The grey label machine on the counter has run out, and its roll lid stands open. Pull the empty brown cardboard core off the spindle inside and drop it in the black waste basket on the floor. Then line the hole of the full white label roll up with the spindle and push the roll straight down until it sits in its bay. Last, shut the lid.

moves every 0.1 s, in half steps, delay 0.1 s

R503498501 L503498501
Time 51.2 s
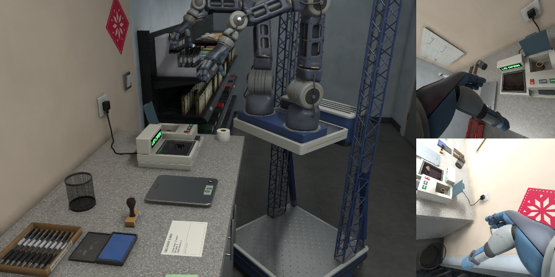C522 R464557694500600500419500441081t513490603i518589604m503590605r489590602e563522720 L500572583500600500581500559081t513510603i518411604m503411605r489410602e600508617

Rm500499500
Ri498500500m500484499r500491501
Ri496500500m500463488r500464495
Ri496500500m501452468r502446473
Ri497500500m502462463r502455456
Rm502482471r502477459
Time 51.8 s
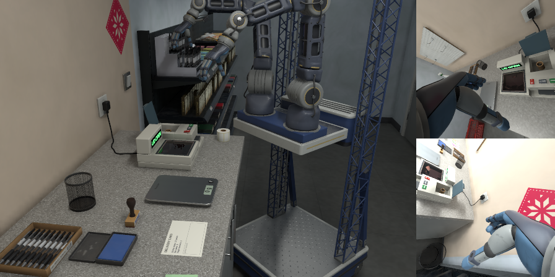C522 R464557694500600500419500441069t513490603i515589604m503555594r489556598e563522720 L500572583500600500581500559081t513510603i518411604m503411605r489410602e600508617

hold
Rm500498494r500500493
Rt500501500i500499500m500500496r500500497
R503500494t500504501i499496501
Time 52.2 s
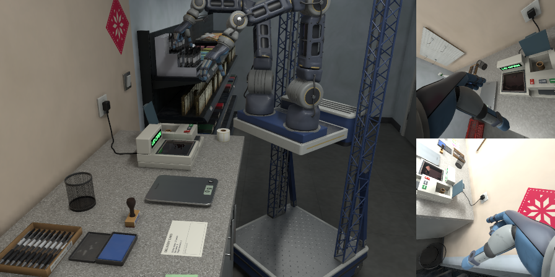C522 R464557694500600500419500441060t513489603i513589604m505537566r491533557e563522720 L500572583500600500581500559081t513510603i518411604m503411605r489410602e600508617

R503502480500502500500t500505501i500494501
R502504458501508497500t500507502i500493502m500500499
R505508434503512496500t500517503i500484503m500500498r500500498
R505512416503512496500t500507501i500493501m500500499r500500499
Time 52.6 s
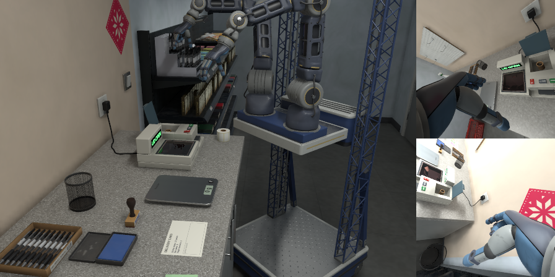C522 R464558689501600500418501443053t513494604i513583605m505537563r491533556e563520716 L500572583500600500581500559081t513510603i518411604m503411605r489410602e600508617

R505516404503514496500t500516501i500483501m500500498r500501498
R504518398503516496500t501524499i502476498m500500497r500500497
R502522399502518495500t500494499i500507499m500500501r500500501
R501526402502518495500t500501499i500502499m500500501r500500501
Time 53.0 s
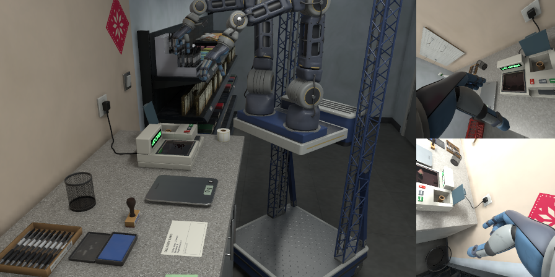C522 R465562669504600502412505453027t513511606i513565607m505537560r491534554e563513702 L500572583500600500581500559081t513510603i518411604m503411605r489410602e600508617

R501528402502516495500t500482498i499520498m500500503r500500503
R498532403501512497500i499510498
R496538404t500490499
R496544409499498503500
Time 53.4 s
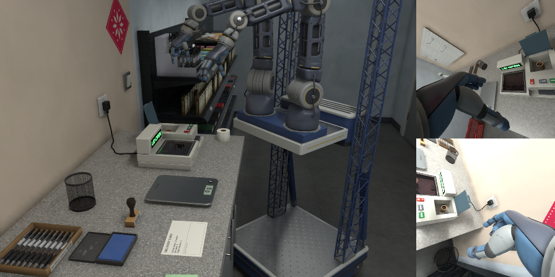C522 R464569646509600503407509464040t513503605i513576606m505537562r491534555e559509685 L500572583500600500581500559081t513510603i518411604m503411605r489410602e600508617

R494550412497490504500
R490560419497486506500
R488566427497486506500
R486572432497484506500
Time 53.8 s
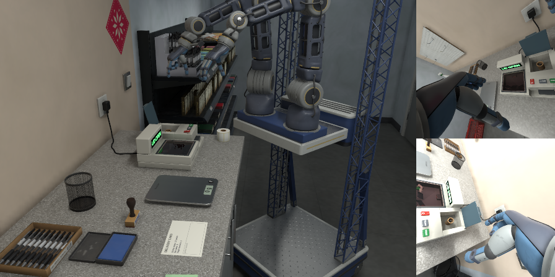C522 R462581626506600503409506459047t513498605i512579605m505537563r491534556e552508671 L500572583500600500581500559081t513510603i518411604m503411605r489410602e600508617

R484576436497482506500
R482580446497486506500
R481586456497490506500
R481586469497494504500
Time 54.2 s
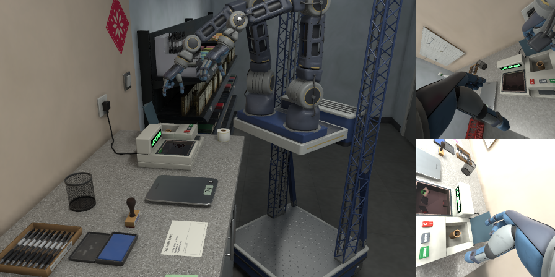C522 R458598612502600501415502448047t513498605i512579605m505537563r491534556e544511653 L500572583500600500581500559081t513510603i518411604m503411605r489410602e600508617

R482582483
R486564491
R492540498
R497518499
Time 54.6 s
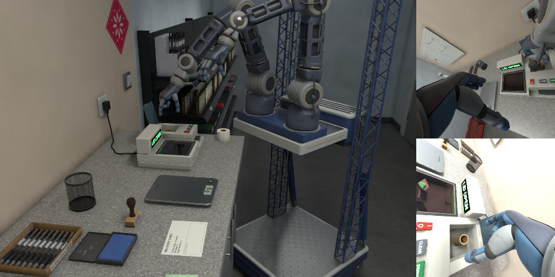C522 R454615607500600500416500446047t513499605i512579605m505537563r491534556e530516648 L500572583500600500581500559081t513510603i518411604m503411605r489410602e600508617

R500504500
hold
hold
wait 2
R503496501
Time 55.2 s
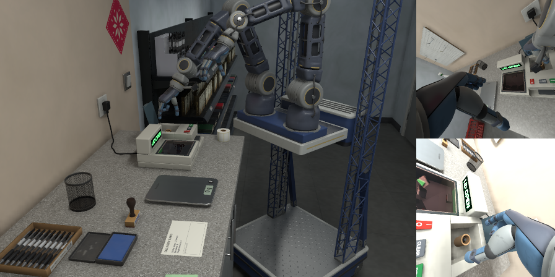C522 R453619607500600500416500446047t513499605i512579605m505537563r491534556e526517649 L500572583500600500581500559081t513510603i518411604m503411605r489410602e600508617

hold
hold
R501500502i500498500
R501510502t499511500i500487500
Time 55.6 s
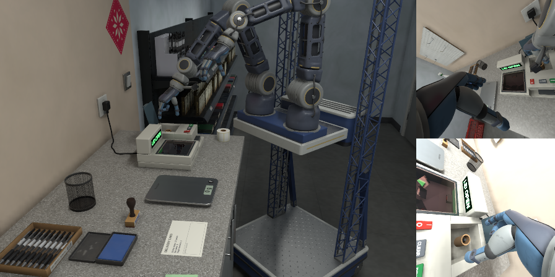C522 R453619607500600500416500446047t513499605i512579605m505537563r491534556e527517649 L500572583500600500581500559081t513510603i518411604m503411605r489410602e600508617

R498524501500498500500
R497538499t500510500i500487500
R497546499t500508499i500488500
R498546501t500508500i500488500
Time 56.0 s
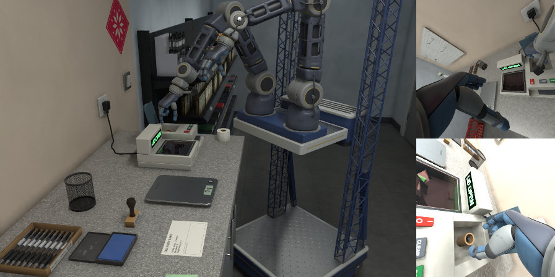C522 R452625606500600500417500445030t512509605i512565605m505537563r491534556e520519653 L500572583500600500581500559081t513510603i518411604m503411605r489410602e600508617

R498544501t500508500i500489500
R500540500t500509500i500495500e446530531
R503534501t500511500i500496500
R503524501t501502499i501496499
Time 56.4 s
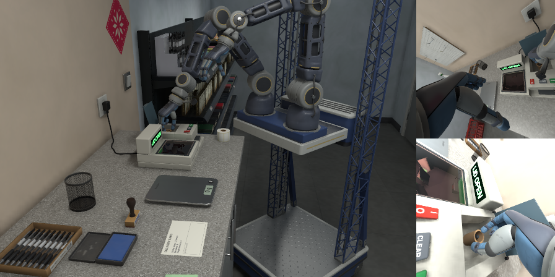C522 R451634606500600500417500445016t512517605i513555605m505537563r491534556e507525661 L500572583500600500581500559081t513510603i518411604m503411605r489410602e600508617

Rt501505498i502490497m500500498r500500498
Rt501506498i502487496m500500497
R503500501t501510498i502487497r500500497
Rt501511498i502487497m500500497
Rt501512497i502486496m500500497r500500498
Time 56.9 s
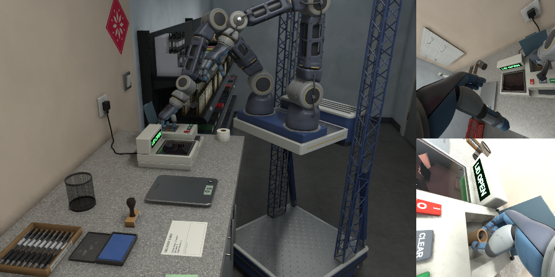C522 R451637606500600500417500445014t513519604i513553605m505537561r491534554e503527663 L500572583500600500581500559081t513510603i518411604m503411605r489410602e600508617

Rt501513497i502485495r500500498 Li499500500m500510501r500506501
Rt501513497m500500497r500500498 Li497500500m500537490r500528499
Li496500500m501550470r501552479
Rm500500497r500500498 Li496500500m502540461r502549457
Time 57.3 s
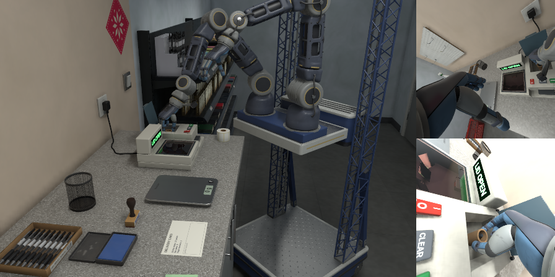C522 R451637606500600500417500445013t513519604i513553606m505537557r491534551e503527663 L500572583500600500581500559081t513510603i517411604m503423605r489418603e600508617

Lm502519469r501530458
Lm501505485r500508474
Rm500501498r500501498 Lm500502494r501501492
Lm500501496r500500495
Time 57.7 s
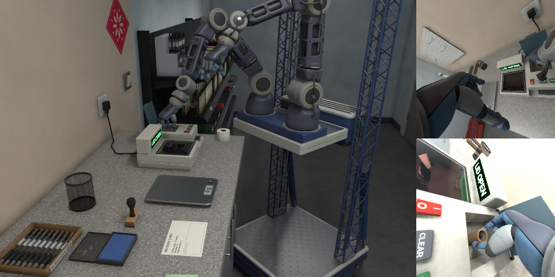C522 R451637606500600500417500445013t512519604i513553606m505537554r491534550e503527663 L500572583500600500581500559061t513510603i513412604m505462568r491467563e600508617

R503494501 Lt500498501i500503501r500499496
R503482501 Lt500493502i500507502m500500497
R503464501r500501499 Lt500498501i500502501m500500499
R504444503 Li500499499
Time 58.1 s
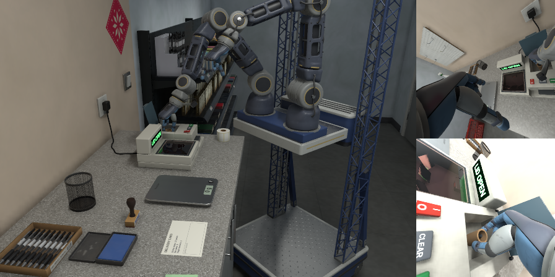C522 R451636606500600500417500445014t512519604i513553606m505538553r491535548e505526662 L500572583500600500581500559057t513509604i513415605m505464563r491466556e600508617

R502436504
R502442504
R500452504e569480438
R499456507e557488449
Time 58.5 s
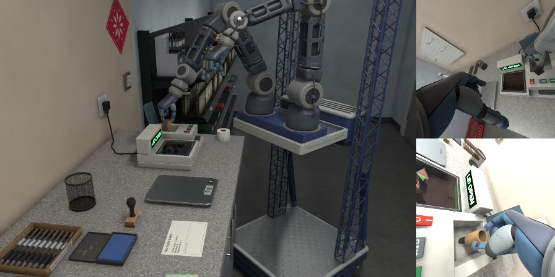C522 R452624607500600500417500445014t512519604i513553605m505538553r491536547e519519654 L500572583500600500581500559055t513508604i513417606m505464562r491466555e600508617

R498458513e543490474
R492466541e525488505
R488474570500504500500
R483490591500508500500
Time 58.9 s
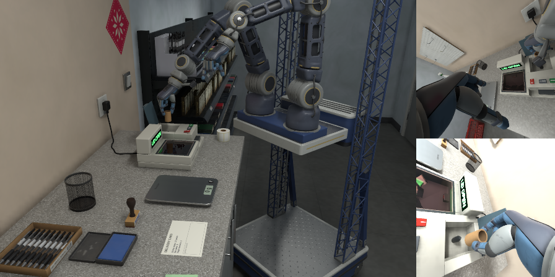C522 R451615611500600500417500445014t512519604i513553605m505538553r491536547e529516648 L500572583500600500581500559055t513508604i513417606m505464562r491466555e600508617

R482508601 L502500504500502500500
R479516604500506500500 L504506512500508500500
R480516606500506500500 L508512519500518500500
R481516604502506499500 L511518528500526500500
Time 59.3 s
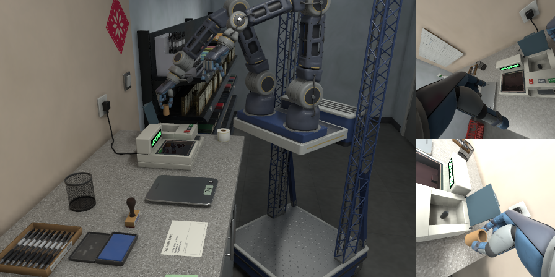C522 R446616632500600499414500449014t512519604i513553605m505538553r491536547e526515658 L500572584500600500582500557055t513508604i513417606m505464562r491466555e600508617

R481516604500506500500 L512522535500532500500
R481516604501506502500 L513524536500536500500
R481518604501506502500 L513526536501536502500
R480522602500506500500 L513526536501536502500
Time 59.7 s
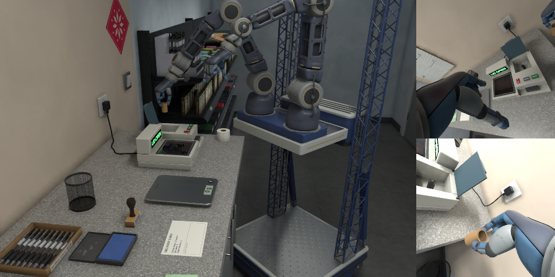C522 R441620655500600500412500453014t512519604i513553605m505538553r491536547e521517665 L502577591500600500593500536055t513508604i513417606m505464562r491466555e603508617

R480528602500506500500 L513526536500536500500
R482536598500506500500e451528527 L513524536500536500500
R482544594500506500500 L515524537500536500500
R484554588500506500500 L515526537500536500500
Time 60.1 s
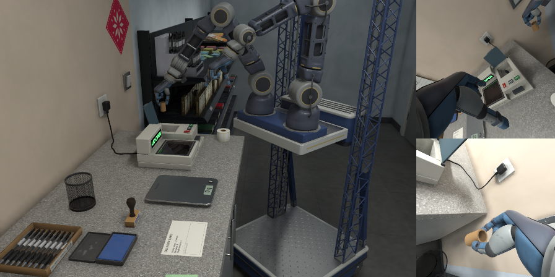C522 R437627678500600500410500457014t512519604i513553605m505538553r491536547e511521672 L505583599500600501600500509055t513508604i513417606m505464562r491466555e605508615

R487564582500508500500 L513526536498534501500
R488576570501508502500t502513498i502485495 L513524536498536501500
R489584560501508502500 L514524538500536500500
R493590549500508500500 L513526536500536500500
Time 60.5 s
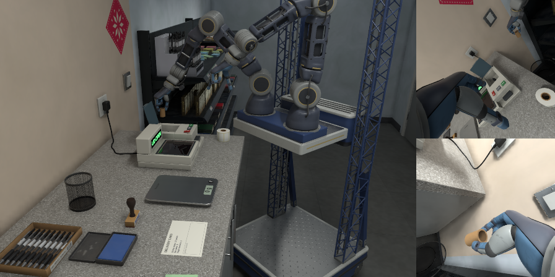C522 R433641696500600500408500462014t512519604i513553605m505538553r491536547e498532680 L507589607500600500598500482055t513508604i513417606m505464562r491466555e604508613

R493596538500508500500 L514526534500536500500
R495600528500508500500 L513524532500536500500
R499602519500506500500 L511524528500536500500
R501602511501506502500 L512524526500536500500
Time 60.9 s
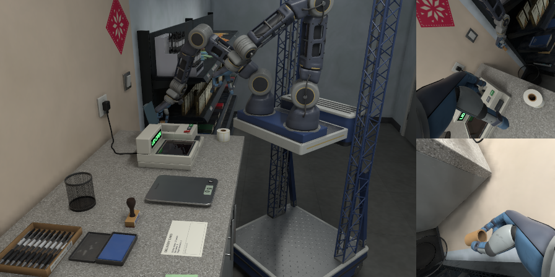C522 R431663704500600500405500468014t513518605i513552605m506538553r491536547e486548687 L509595615500600500590500456055t513508604i513417606m505464562r491466555e600508612

R500602504501506502500 L510526522500536500500
R501604502500506500500 L509526520500536500500
R503604501500506500500 L509528520500534500500
R503604501501506502500e473596505 L508536519500534500500
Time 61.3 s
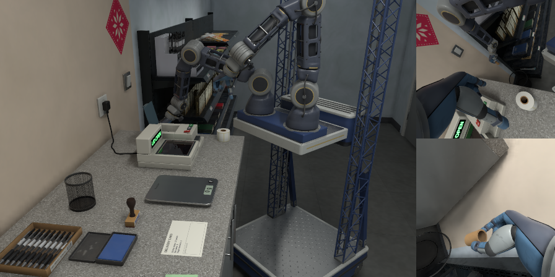C522 R431684706500600500404500471014t513518605i513552605m506538553r491536547e476567689 L511601619500600500577500436055t513508604i513417606m505464562r491466555e593508614

R502604499501506502500e480596504 L508544519500536500500
R502604499500506500500e485600506 L507544517500536500500
R502604499500506500500 L507544512500536500500
R503604501500506500500 L505546509500536500500
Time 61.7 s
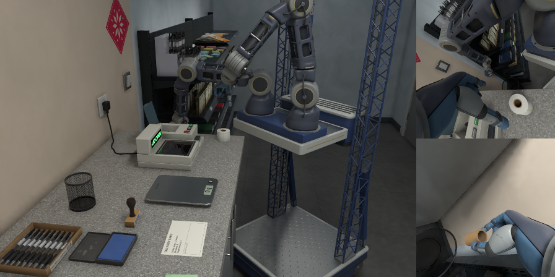C522 R431711706500600500403500476014t513518605i513552605m506538553r491536547e472589690 L512611624500600500554500416055t513508604i513417606m505464562r491466555e581510617

R502604499501506502500 L505546504500536500500
R500604500501506502500e513606507 L503544501500534500500e435522515
R500602500500506500500 L503544501500534500500e435526515
R503594501500506500500 L504544503500536500500
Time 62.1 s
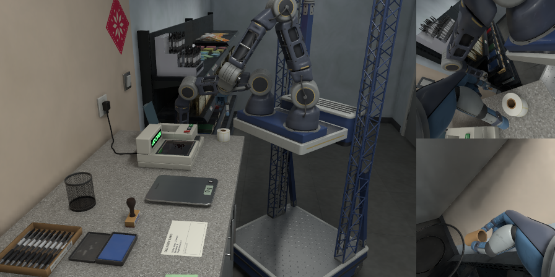C522 R430735706500600500402500481014t513518605i513552605m506538553r491536547e472613691 L513621625500600500529500404055t513508604i513417606m505464562r491466555e567514619

R503584501 L503542501500534500500
R501560502501504502500 L502536499500528500500
R502534499 L502526499500522500500
R502514499 L503514501500512500500
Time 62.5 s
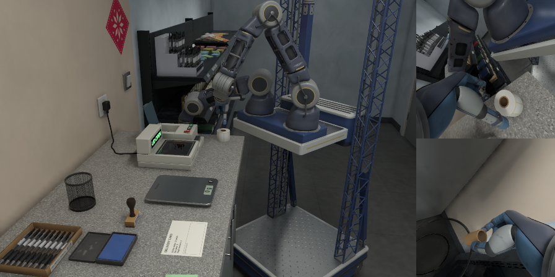C522 R431754706500600500401500484014t513518605i513552605m506538553r491536547e478632692 L512631625500600500504500400055t513508604i513417606m505464562r491466555e554520621

Rt500515496
hold
hold
hold
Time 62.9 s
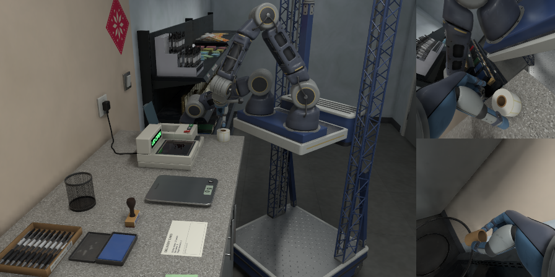C522 R431756706500600500401500485014t513518605i513552605m506538553r491536547e479634692 L513633625500600500498500400055t513508604i513417606m505464562r491466555e552521621

hold
L504496500
hold
hold
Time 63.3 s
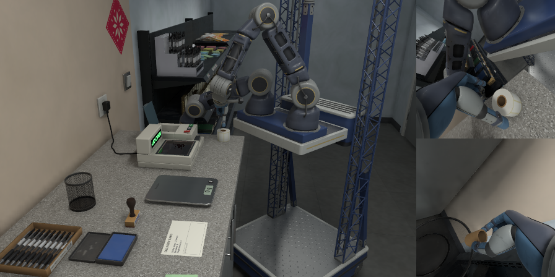C522 R431756706500600500401500485014t512518604i513552605m506538553r491536547e479634692 L513632625500600500499500400055t513508604i513417606m505464562r491466555e552521621

R500498500
hold
Rt501511498i502489497 L503500501t500497501i500498500
Rt500504499i500496499 L502512499t500498500
Rt500499500i500501500 L502526499498502501500
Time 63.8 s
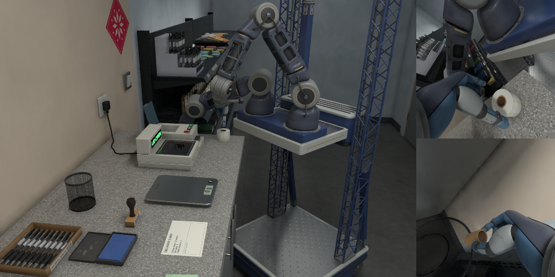C522 R431756706500600500401500485014t512518604i513552605m506538553r491536547e479634692 L513632625500600500499500400055t513508604i513417606m505464562r491466555e552521621

Rt500497500i500503500 L504538498t500499500
Rt500495500i500505500 L504544498
Rt500484499i500520499m500498503r500499504 L502542499e465526503
Rt501477500i500530499m500500505 L503530501e473520505
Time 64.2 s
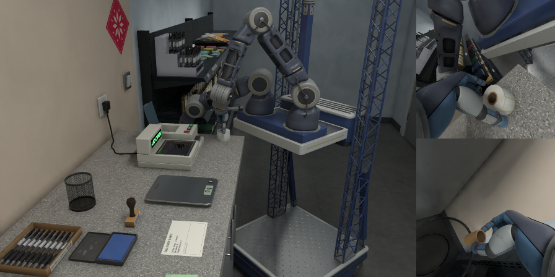C522 R431756706500600500401500485020t512515604i513557606m506538553r491536547e479634692 L513642625500600500498500400054t513506604i513416605m505464562r491466555e546525620

Rt501479499i500529498m500500505r500499504 L503514501
Rt500485499m500500505r500499505
Rm500500505
Rt500497499m500499504
